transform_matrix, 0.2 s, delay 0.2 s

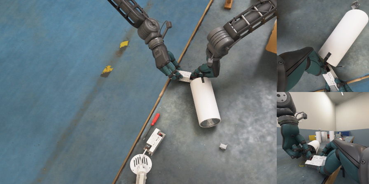R 469 208 31, 13 76 -64, 87 22 44, 34, tips 14 21 124, 23 71 125, 6 70 124, -10 43 56. L 458 274 42, 20 -70 -68, 12 -67 73, 0, tips 15 -39 126, 17 -51 125, 6 -44 69, -10 -41 61. Base. Camera 1242 498 1352, -42 -27 -87, -42 90 -8
right matrix: -0.474 0.870 0.131 0.469 0.616 0.222 0.756 0.208 0.628 0.439 -0.642 0.031; gripper: 0.034; thumb: 0.014 0.021 0.124; index: 0.023 0.071 0.125; middle: 0.006 0.070 0.124; ring: -0.010 0.043 0.056
left matrix: 0.973 0.118 0.198 0.458 0.225 -0.674 -0.703 0.274 0.050 0.729 -0.683 0.042; gripper: 0.000; thumb: 0.015 -0.039 0.126; index: 0.017 -0.051 0.125; middle: 0.006 -0.044 0.069; ring: -0.010 -0.041 0.061
base: 0.000 0.000 0.000

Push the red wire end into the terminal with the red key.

right matrix: -0.475 0.870 0.130 0.469 0.613 0.222 0.758 0.209 0.631 0.440 -0.639 0.032; gripper: 0.019; thumb: 0.019 0.052 0.115; index: 0.022 0.055 0.121; middle: 0.006 0.057 0.120
left matrix: 0.973 0.120 0.197 0.453 0.226 -0.675 -0.702 0.289 0.049 0.728 -0.684 0.042; thumb: 0.015 -0.048 0.123; index: 0.018 -0.045 0.123; middle: 0.006 -0.044 0.068; ring: -0.010 -0.041 0.062
